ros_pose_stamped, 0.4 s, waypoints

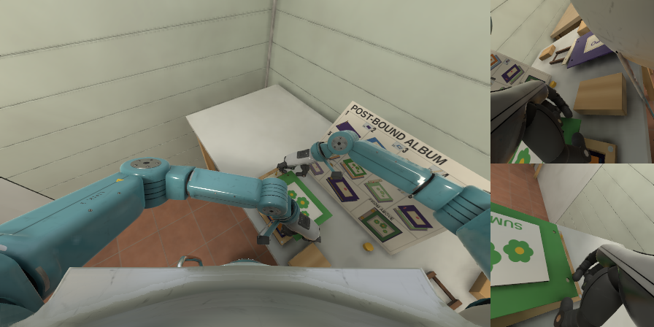R 453 -176 894, 0 1 -100, 26 97 1, 19, tips 16 23 107, 17 69 109, 7 44 67. L 227 -159 895, -1 0 -100, 26 97 0, 17, tips 17 -24 107, 18 -68 108, 6 -44 68. Base. Head 0 54. Camera 116 -1 1435, 58 0 -81, 0 -100 0
right_pose: {position: {x: 0.4532, y: -0.1758, z: 0.8942}, orientation: {x: 0.130, y: 0.992, z: 0.004, w: 0.001}}
right_gripper: {position: 0.0187}
right_thumb: {thumb_x: 0.0161, thumb_y: 0.0228, thumb_z: 0.1070}
right_index: {index_x: 0.0170, index_y: 0.0689, index_z: 0.1085}
right_middle: {middle_x: 0.0066, middle_y: 0.0441, middle_z: 0.0674}
left_pose: {position: {x: 0.2272, y: -0.1592, z: 0.8948}, orientation: {x: -0.129, y: -0.992, z: 0.001, w: 0.004}}
left_gripper: {position: 0.0170}
left_thumb: {thumb_x: 0.0173, thumb_y: -0.0237, thumb_z: 0.1067}
left_index: {index_x: 0.0177, index_y: -0.0677, index_z: 0.1076}
left_middle: {middle_x: 0.0063, middle_y: -0.0436, middle_z: 0.0676}
base: {forward: 0.0000, left: 0.0000, turn_left: 0.000}
head: {pan: 0.001, tilt: 0.948}

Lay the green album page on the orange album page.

right_pose: {position: {x: 0.4582, y: -0.1690, z: 0.8933}, orientation: {x: 0.125, y: 0.992, z: 0.008, w: 0.001}}
right_gripper: {position: 0.0042}
right_thumb: {thumb_x: 0.0170, thumb_y: 0.0256, thumb_z: 0.1057}
right_index: {index_x: 0.0180, index_y: 0.0637, index_z: 0.1069}
right_middle: {middle_x: 0.0066, middle_y: 0.0441, middle_z: 0.0673}
left_pose: {position: {x: 0.2322, y: -0.1536, z: 0.8929}, orientation: {x: -0.130, y: -0.992, z: 0.000, w: 0.003}}
left_gripper: {position: 0.0137}
left_thumb: {thumb_x: 0.0155, thumb_y: -0.0256, thumb_z: 0.1049}
left_index: {index_x: 0.0173, index_y: -0.0642, index_z: 0.1066}
left_middle: {middle_x: 0.0063, middle_y: -0.0436, middle_z: 0.0683}
base: {forward: 0.0000, left: 0.0001, turn_left: 0.000}
